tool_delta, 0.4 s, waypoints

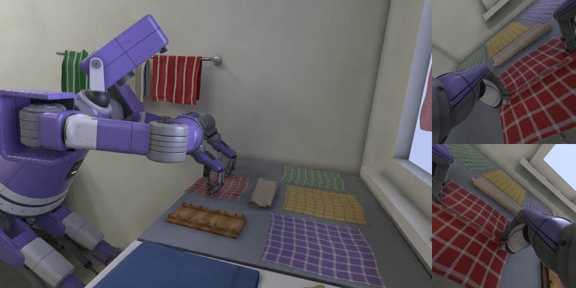R 12 359 920, 0 100 -1, 96 0 -26, 0, tips 15 37 125, 22 50 126, 5 50 126, -13 47 122. L 60 359 1096, 0 100 0, -96 0 27, 0, tips 16 -38 125, 21 -51 126, 3 -46 125, -12 -47 122. Base. Camera 1157, 1 21 98, 100 -6 0

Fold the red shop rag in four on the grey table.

R499501468500500500500t503531486i497482491m499492495r500500500 L499498467500500500500t503467484i498520491m502508496r500499500 B500500500
